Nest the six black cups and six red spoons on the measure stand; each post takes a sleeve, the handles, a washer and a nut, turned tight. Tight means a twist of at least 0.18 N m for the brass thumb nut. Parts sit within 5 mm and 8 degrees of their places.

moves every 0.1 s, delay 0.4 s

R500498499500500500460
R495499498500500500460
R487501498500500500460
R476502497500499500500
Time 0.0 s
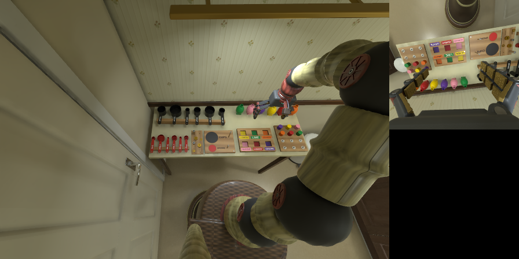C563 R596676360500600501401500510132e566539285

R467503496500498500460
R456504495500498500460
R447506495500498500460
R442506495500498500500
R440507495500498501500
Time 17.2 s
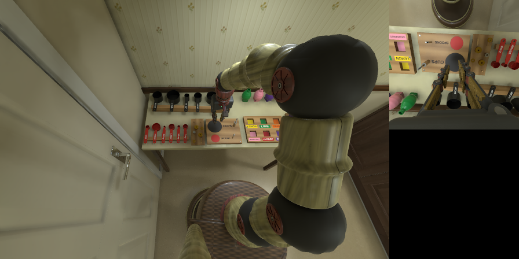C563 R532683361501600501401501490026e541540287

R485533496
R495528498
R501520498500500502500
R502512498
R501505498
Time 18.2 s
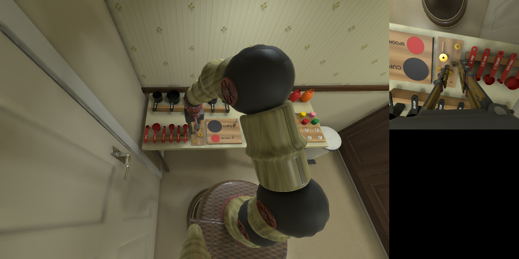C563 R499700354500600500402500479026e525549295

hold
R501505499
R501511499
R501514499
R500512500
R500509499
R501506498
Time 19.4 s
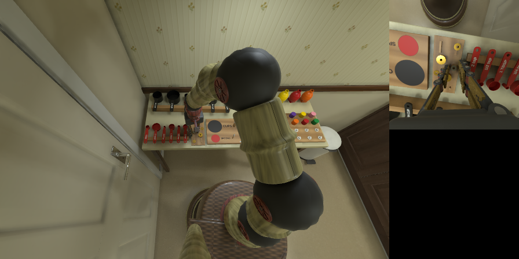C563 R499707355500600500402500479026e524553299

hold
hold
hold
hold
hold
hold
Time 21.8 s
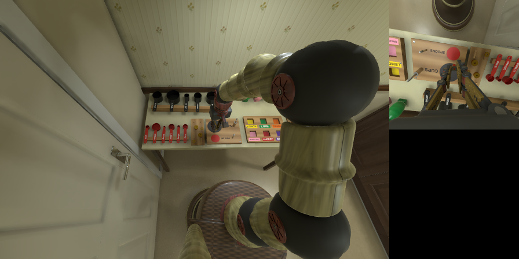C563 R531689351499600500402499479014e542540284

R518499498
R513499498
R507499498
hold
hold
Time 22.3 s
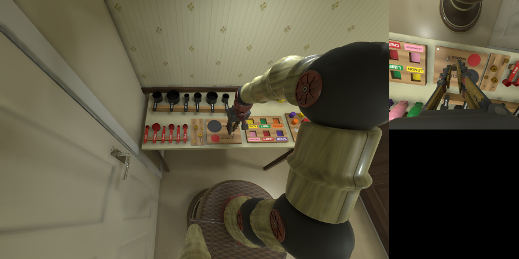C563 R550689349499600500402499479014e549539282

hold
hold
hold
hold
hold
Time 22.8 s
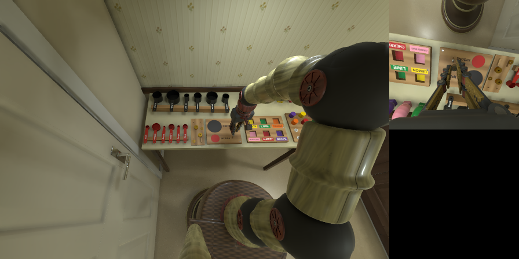C563 R554689348500600500402500479014e550539282

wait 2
R503501495
R505503492
R504505492
R502505495
R501506497
R501506499
R501503499
hold
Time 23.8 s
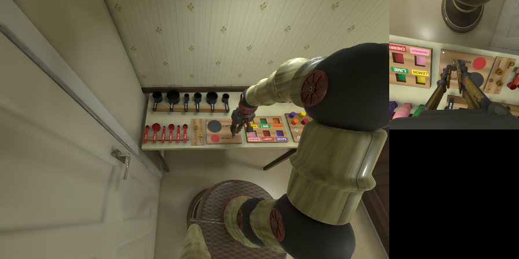C563 R555691347500600500402500479014e551540282

hold
hold
hold
R501508499
R501518499
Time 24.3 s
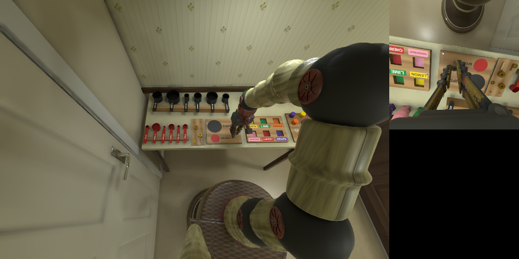C563 R555694346500600500402500479014e551541284

R501523499
R500522499
R500517498
R501510498
R501504498
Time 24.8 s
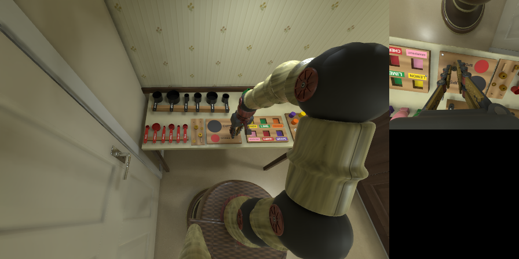C563 R555698346500600500402500479014e551543287

R501500499500500500512
hold
hold
hold
hold
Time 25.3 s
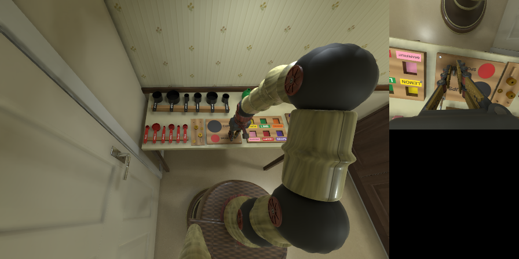C563 R555706346500600500402500479014e552547293

hold
hold
hold
R501489499500500501506
R500477499
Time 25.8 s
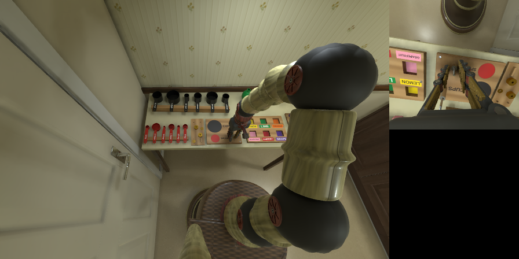C563 R555706346500600500402500479026e552547293

R496462501
R489456505500501500500
R471466518500502499500
R453483529500503500500
R442496535499504500500
R440499536500504500500
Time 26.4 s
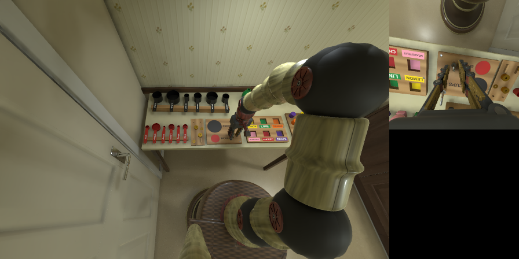C563 R554698346500600500402500479026e551542286

R440500534500504501500
R440498533501504501500
R440498533501504501500
R440499533501504501500
R440500534501504501500
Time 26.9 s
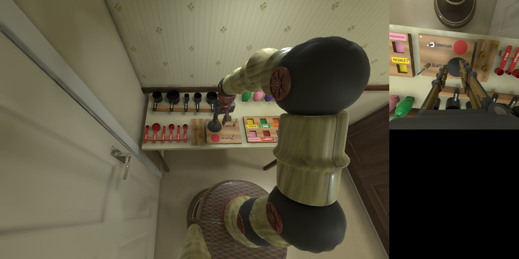C563 R531689360501600499401501485032e541543290

R440500535501504501500
R440499535501504501500
R442500533501504501500
R446500530501504501500
R453501527501503501500
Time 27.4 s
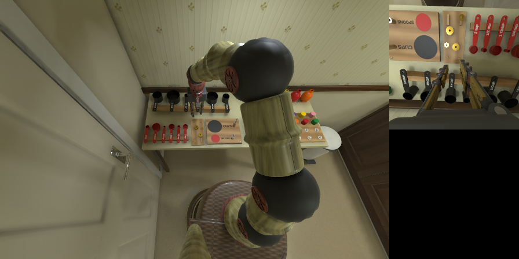C563 R500688378501600500400501492032e526551303

R464506521501502502500
R474511514501502502500
R486512508
R494511502
R499506499
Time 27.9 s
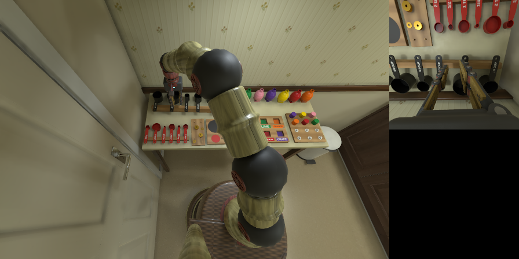C563 R471688395501600499400501499032e512565314

R501502498500500500500
R501499499
hold
hold
hold
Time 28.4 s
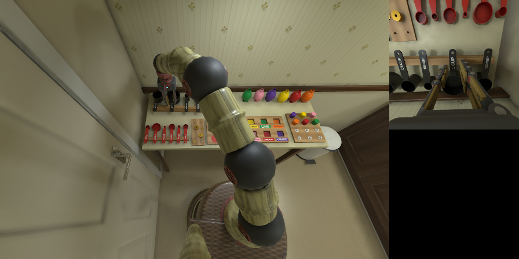C563 R464694399500600500400500500032e507572318

R502504497500501500500
R503511495500503500500
R503513495
R502509498
R501504499
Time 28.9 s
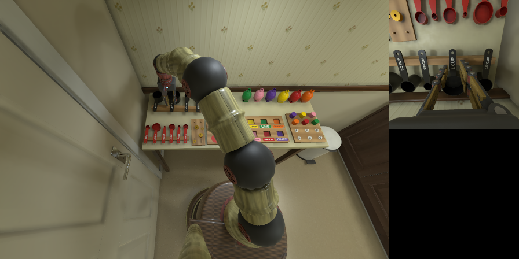C563 R463695399500600500400500500032e507573319

R501501499501500500481
hold
R501501499500500500500
hold
hold
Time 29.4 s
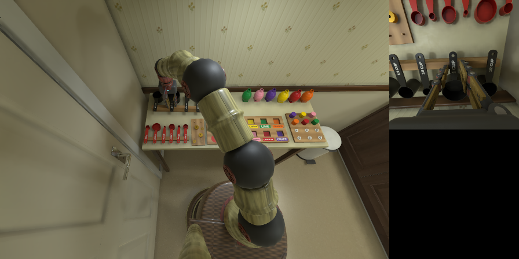C563 R464699399500600500400500503032e506574320

hold
R502501498
hold
hold
hold
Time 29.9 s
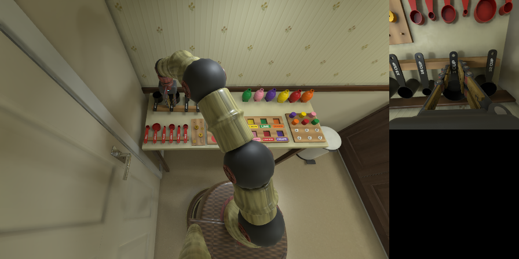C563 R464700399499600500400499503022e507574320

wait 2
R502491498
R502479498
R503460498500499500500
R509451495500495500500
R529459488500485500500
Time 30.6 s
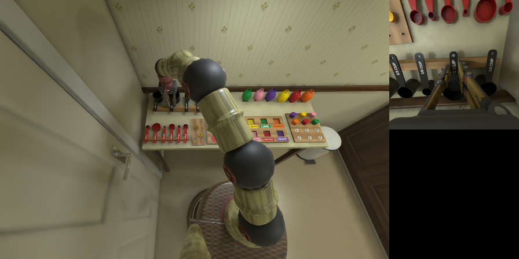C563 R464700399499600500400499503021e507574320

R550477480500474500500
R561490477499468500500
R563495476499466500500
R562498476499466500500
R562499475500466499500
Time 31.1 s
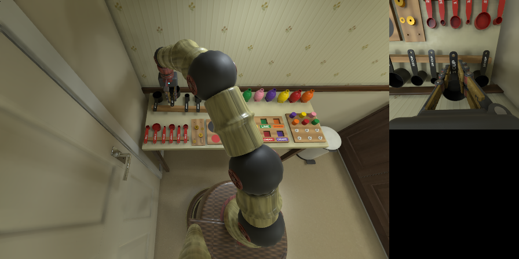C563 R469683396500600500400500493021e513563313

R562498475500466499500
R563498475500465499500
R563498476500466500500
R562499476500467499500
R556498478499469499500
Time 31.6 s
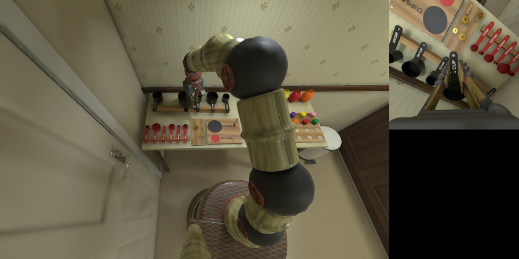C563 R498681385499600500418499442021e528550303

R549498481499473499500
R540499485500478499500
R531500488500483499500
R521501492500489499500
R513503495500493500500
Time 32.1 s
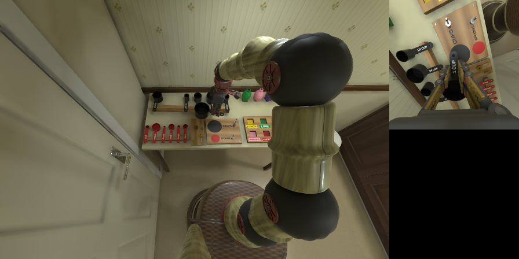C563 R532681372499600500472500404021e542543293

R506502497
hold
hold
hold
hold
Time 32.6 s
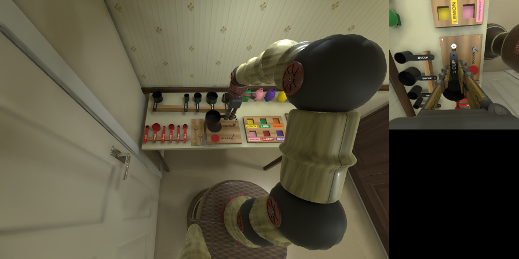C563 R546682367500600500500500400021e548542290

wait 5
R507500498
R512501498
R511504498
R507507499
R504511499
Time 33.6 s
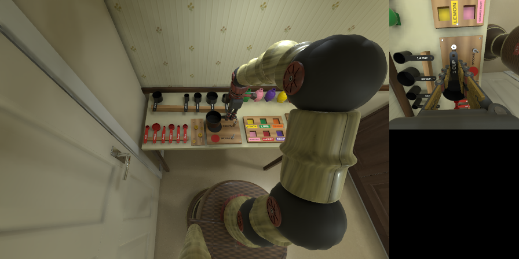C563 R547683367500600500500500400021e548542290

R502513499
R501518498
R501521498
R501518498
R501511499
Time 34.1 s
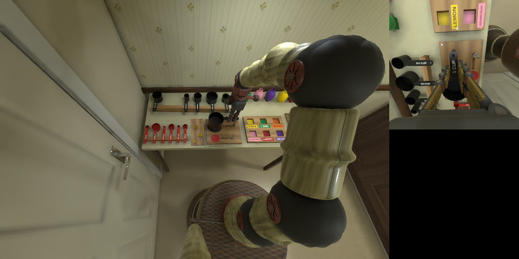C563 R551686366500600500500500400021e549544292

R500504499
R500500499500500500511
hold
hold
hold
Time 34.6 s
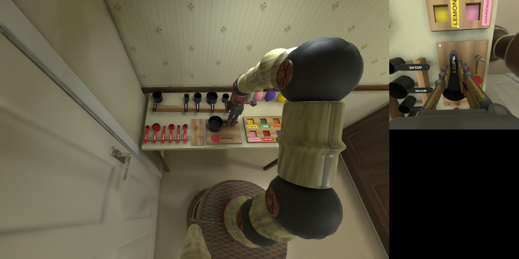C563 R551696366500600500500500400021e550548297

hold
hold
hold
hold
R501489499
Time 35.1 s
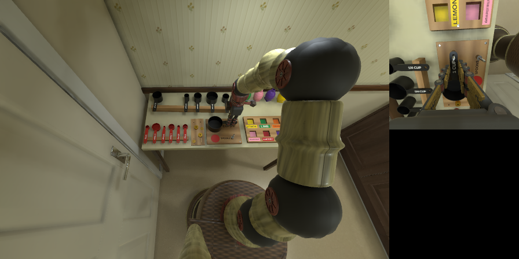C563 R551697366500600500500500400025e549548298

R501479499500501500500
R498469503500506500500
R494466507500512500500
R489474514500521500500
R486488518500529500500
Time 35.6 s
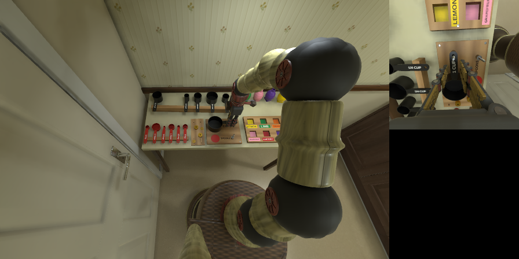C563 R551696366500600500500500400032e549547297

R484497521500532500500
R484499522500533500500
R484498520500533500500
R484498520501533500500
R484498520501533500500
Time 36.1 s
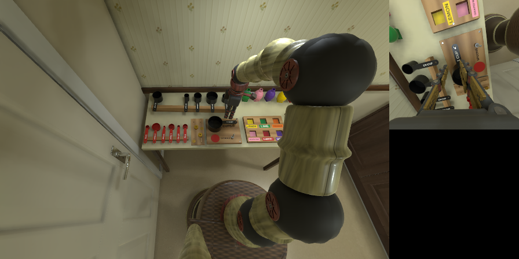C563 R546683372500600500472500404032e548544294

R484499520501533500500
R484499520501532500500
R484500520500532500500
R485504520500532500500
R486510519501531500500
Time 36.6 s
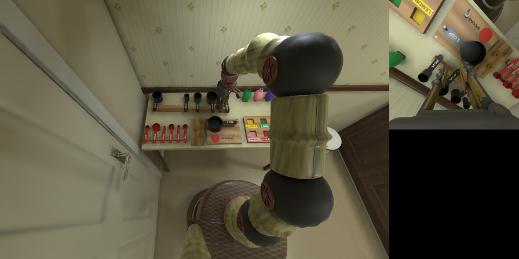C563 R537683383500600500422500437032e544548302

R489517513501523500500
R494521507501514501500
R498518502501506501500
R500512500
R501505499
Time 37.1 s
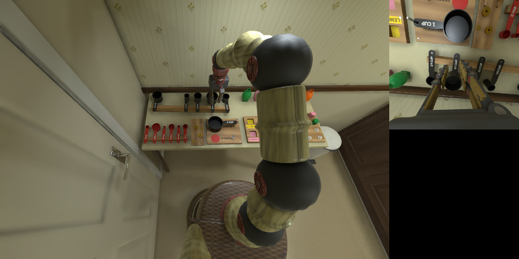C563 R529685394500600499400500491032e540554310

R501501498500500500500
R501498499
hold
hold
R503505499
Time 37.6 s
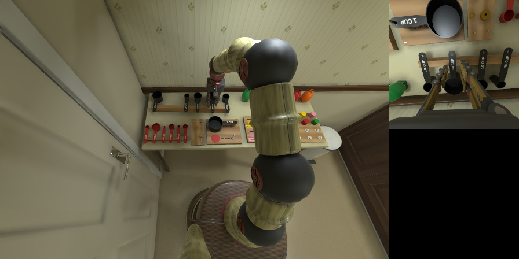C563 R527694396500600500400500504032e538559315

R504512499500499500500
R504514499
R502510499
R501504498
hold
hold
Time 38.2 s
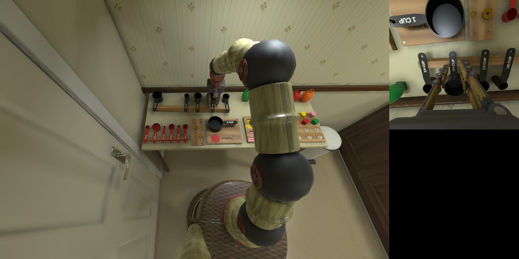C563 R528697397500600500400500503032e539561316

Re500500506
R501499499500500500480
hold
hold
hold
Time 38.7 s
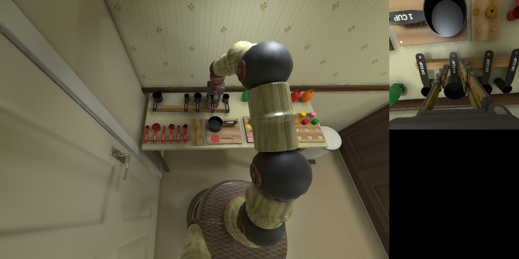C563 R528700397500600500400500503032e539562317

hold
hold
hold
hold
hold
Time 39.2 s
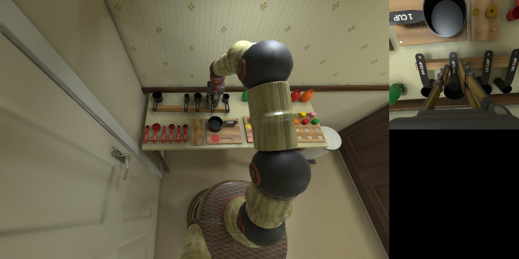C563 R528700397500600500400500503023e539562318

hold
R501488499
R501476499
R502461498501497500500
R504455494500493500500
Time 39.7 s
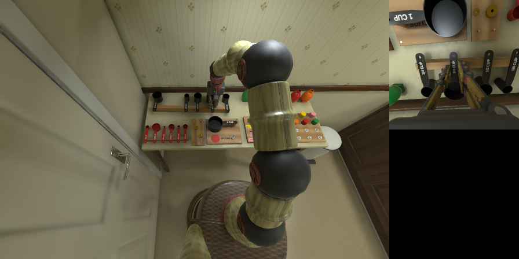C563 R528700397500600500400500503021e538562318

R510463487500483500500
R515478481499473500500
R518491477499467501500
R518496477500466501500
R519498476500465500500
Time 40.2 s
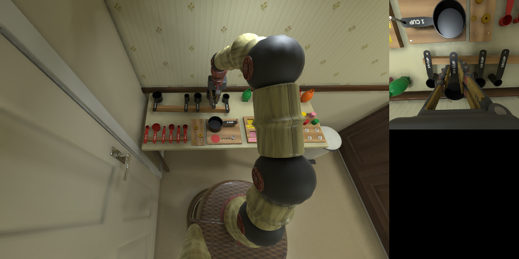C563 R528689396500600501400500500021e540555311

R519498475500465499500
R518498475500465500500
R518498476500465500500
R519498476499465500500
R519498476499466500500
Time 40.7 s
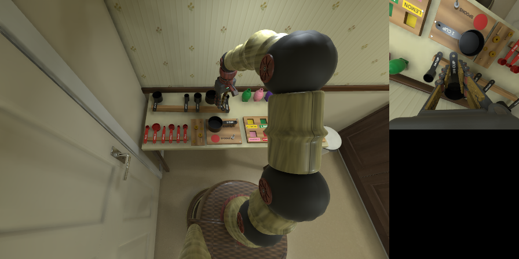C563 R537681385499600500417500444021e544548302

R517499477500468500500
R515499480500471500500
R511501485500478500500
R507503490500486500500
R504502495500494500500
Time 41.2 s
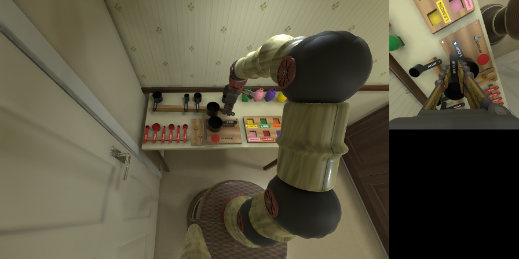C563 R546681373500600500466500406021e548543294

R502500498
hold
R501498499500500500500
hold
hold
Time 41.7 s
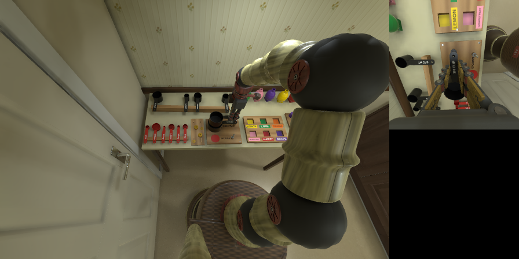C563 R551683366500600500500500400021e549542290

R501504499
R501509499
R501513499
R501514499
R501517498
R501519498
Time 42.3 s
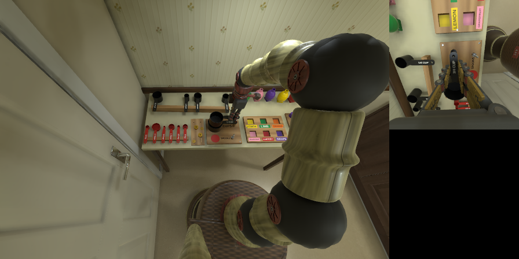C563 R551683366500600500500500400021e549542291

R501515498
R501510499
hold
R500500499500500500511
hold
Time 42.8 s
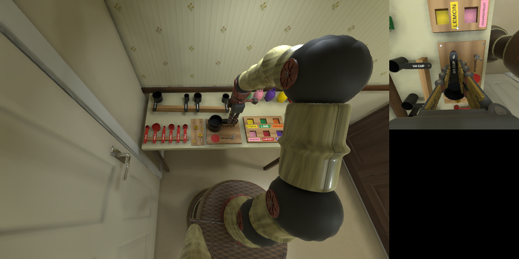C563 R551692366500600500500500400021e550546296

R501499499
hold
hold
hold
hold
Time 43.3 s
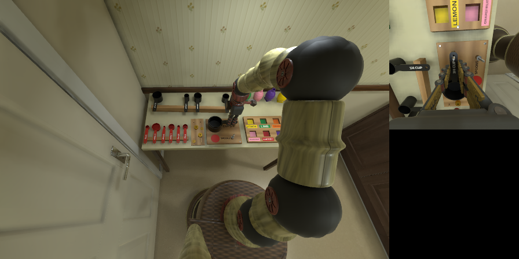C563 R551695366500600500500500400021e550547298

hold
R501488499
R499478500
R489469502500504500500
R475468506500510500500
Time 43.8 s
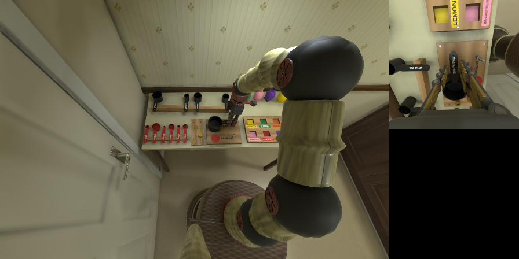C563 R551696366500600500500500400032e550547298

R457477513500517500500
R443491516500523500500
R436500518500526500500
R435500518500526501500
R435499517500526501500
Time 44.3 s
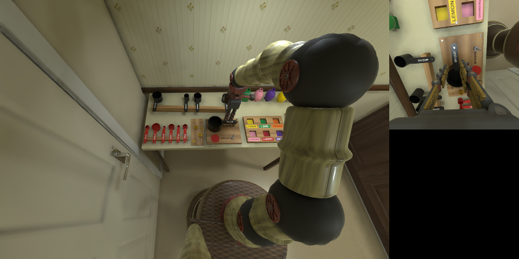C563 R546685368500600500493500400032e547543292

R436498517501526501500
R436499517501526501500
R435500517500526501500
R435500518500527501500
R435500518501527501500
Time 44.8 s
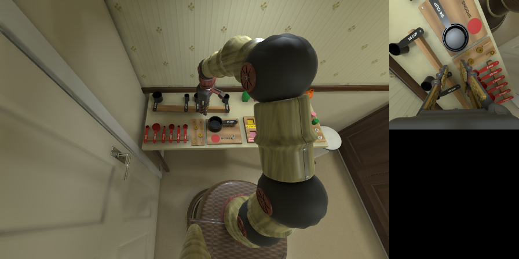C563 R514683377501600500451500413032e534547298

R435499518501526501500
R436499517501526501500
R436499517501526501500
R438501517501525501500
R444505515501522501500
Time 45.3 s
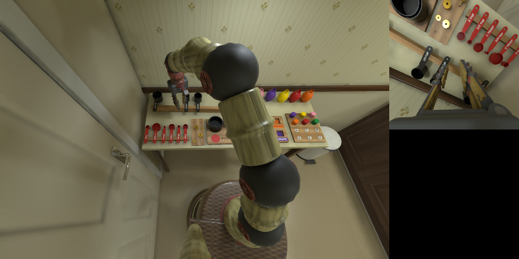C563 R480683387501600500416500446032e518556307

R454510512501519501500
R470517508501513501500
R484522504501507501500
R495520501500503501500
R499514499
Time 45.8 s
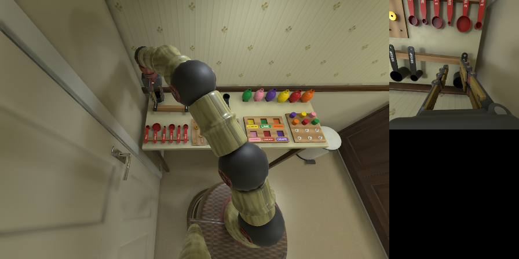C563 R445684397501600500400501491032e501572315

R501506499
hold
hold
hold
hold
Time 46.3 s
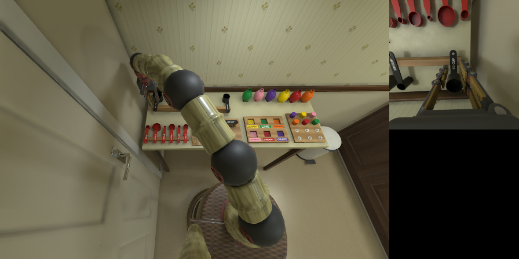C563 R438694399500600499400500501032e494583319

R501506499500501500500
R502513498
R502514497500501500500
R502509498
hold
R502500498
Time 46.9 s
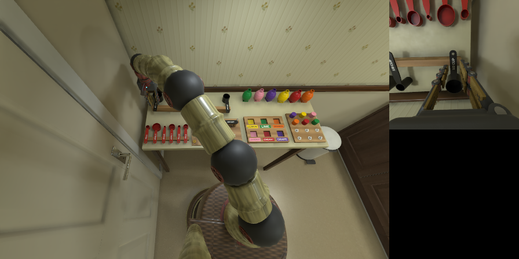C563 R438695399500600500400500502032e494583320

hold
R501500498500500500480
hold
hold
hold
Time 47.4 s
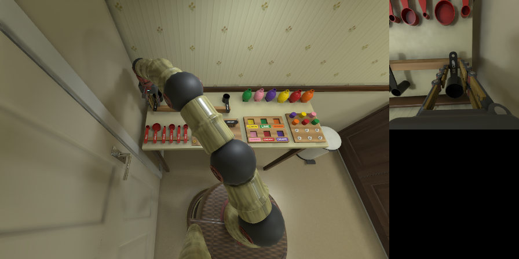C563 R438699399500600500400500503032e493585320

hold
hold
hold
hold
hold
hold
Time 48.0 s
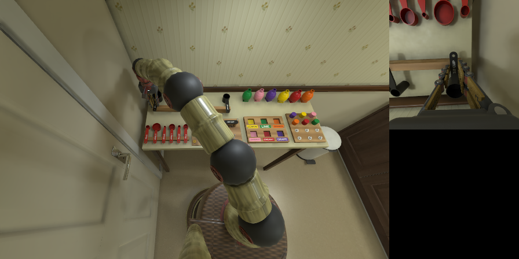C563 R438699399499600500400499503022e494585320

R502490499
R503478499
R503460499
R508451496500497500500
R527458491500489500500
